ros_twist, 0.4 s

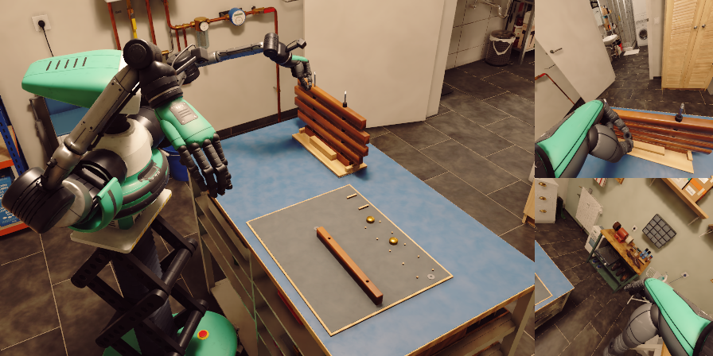R 430 -321 594, 0 0 -100, 88 -48 0, 96, tips 15 -12 123, 21 106 124, 4 106 125, -13 107 122, -28 104 102. L 401 636 317, 37 -6 -93, -20 -98 -1, 4, tips 15 -32 124, 16 -57 126, 6 -44 65, -10 -42 58, -22 -41 53. Base. Camera 769 -975 1096, -26 77 -58, 96 29 -5

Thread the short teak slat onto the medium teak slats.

right_twist: {linear: {x: 0.000, y: 0.000, z: 0.000}, angular: {x: 0.00, y: 0.00, z: 0.00}}
right_gripper: {position: 0.096}
right_thumb: {thumb_x: 0.000, thumb_y: 0.000, thumb_z: 0.000}
right_index: {index_x: 0.000, index_y: 0.000, index_z: 0.000}
right_middle: {middle_x: 0.000, middle_y: 0.000, middle_z: 0.000}
right_ring: {ring_x: 0.000, ring_y: 0.000, ring_z: 0.000}
right_little: {little_x: 0.000, little_y: 0.000, little_z: 0.000}
left_twist: {linear: {x: -0.048, y: 0.202, z: 0.061}, angular: {x: 0.00, y: 0.00, z: 0.45}}
left_gripper: {position: 0.000}
left_thumb: {thumb_x: 0.000, thumb_y: 0.000, thumb_z: 0.000}
left_index: {index_x: 0.000, index_y: 0.000, index_z: 0.000}
left_middle: {middle_x: 0.000, middle_y: 0.000, middle_z: 0.000}
left_ring: {ring_x: 0.000, ring_y: 0.000, ring_z: 0.000}
left_little: {little_x: 0.000, little_y: 0.000, little_z: 0.000}
cmd_vel: {linear: {x: 0.000, y: 0.000}, angular: {z: 0.000}}
